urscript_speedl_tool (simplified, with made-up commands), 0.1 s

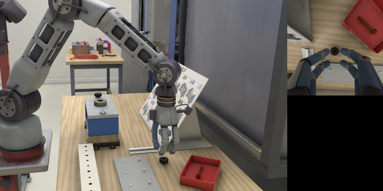R 78 445 927, 0 100 0, 31 0 -95, 27, tips 18 -21 147, 18 22 147, -18 21 147, -18 -21 147. Base. Camera 1353, 1 28 96, 100 -2 0

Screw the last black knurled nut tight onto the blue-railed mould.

speedl(in_tool([0.000, -0.001, 0.089, 0.00, 0.00, 0.00]), a=5)
rq_move(202)
set_thumb([0.000, 0.000, 0.000])
set_index([0.000, 0.000, 0.000])
set_middle([0.000, 0.000, 0.000])
set_ring([0.000, 0.000, 0.000])
set_base([0.000, 0.000, 0.00])
